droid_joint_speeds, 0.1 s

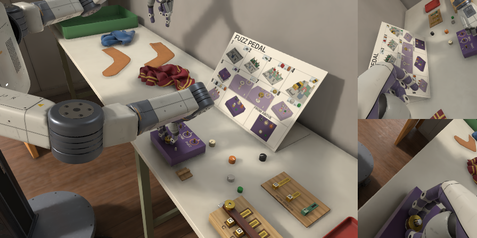R joints 83 25 -95 61 126 -80 -93, 579 -100 56, 0 -1 -100, -55 84 -1, 19, tips 15 29 124, 24 63 125, 7 65 125, -10 40 65, -21 39 58. L joints 87 54 -55 89 94 -86 -9, 583 269 323, 0 0 -100, -70 71 0, 38, tips 15 -11 124, 15 -83 126, 7 -44 74, -10 -40 66, -21 -39 60. Torso joints 645. Base. Camera 521 -760 627, 11 80 -60, 99 -12 1

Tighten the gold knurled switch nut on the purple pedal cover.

[0.18, 0.57, -0.37, 1.06, -0.46, 1.59, 2.04, 0.96, 0.000, 0.000, 0.000, 0.000, 0.000, 0.000, -0.001, -0.009, -0.002, 0.000, 0.000, -0.012, 0.006, 0.005, -0.012, -0.04, 0.02, -0.01, 0.02, -0.01, 0.03, -0.01, 0.61, 0.000, 0.000, 0.000, 0.000, 0.000, 0.000, 0.000, 0.000, 0.000, 0.000, 0.000, 0.000, 0.000, 0.000, 0.000, 0.016, 0.000, 0.000, 0.00]
